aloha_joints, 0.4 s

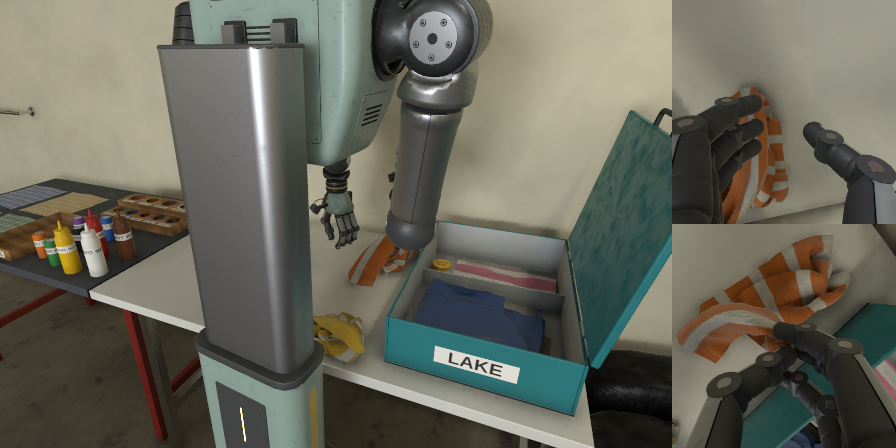R joints 8 -8 -16 94 -21 -93 73, 513 -21 147, 15 13 -98, 81 -58 5, 0, tips 0 1 142, 23 0 144, 0 17 147, -23 -6 144. L joints 72 29 -111 111 -67 -25 60, 371 117 130, 0 0 -100, 32 95 0, 34, tips 0 27 144, 23 -27 146, 0 -26 146, -23 -27 147. Torso joints 922. Base. Camera -549 -420 648, 79 46 -41, 50 -86 -1
[1.256, 0.510, -1.938, 1.929, -1.163, -0.441, 1.055, 0.27, 0.000, 0.027, 0.144, 0.023, -0.027, 0.146, 0.000, -0.026, 0.146, -0.023, -0.027, 0.147, 0.136, -0.141, -0.285, 1.636, -0.374, -1.623, 1.279, 0.00, 0.000, 0.001, 0.142, 0.023, 0.000, 0.144, 0.000, 0.017, 0.147, -0.023, -0.006, 0.144, 0.922, 0.000, 0.000, 0.000]

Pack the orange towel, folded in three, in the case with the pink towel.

[1.166, 0.372, -1.892, 1.779, -1.171, -0.470, 1.313, 0.26, 0.000, 0.024, 0.144, 0.023, -0.025, 0.146, 0.000, -0.024, 0.146, -0.023, -0.025, 0.146, 0.136, -0.141, -0.286, 1.637, -0.374, -1.623, 1.279, 0.00, 0.000, 0.007, 0.138, 0.023, 0.000, 0.144, 0.000, 0.007, 0.144, -0.023, -0.007, 0.144, 0.922, 0.000, 0.000, 0.000]
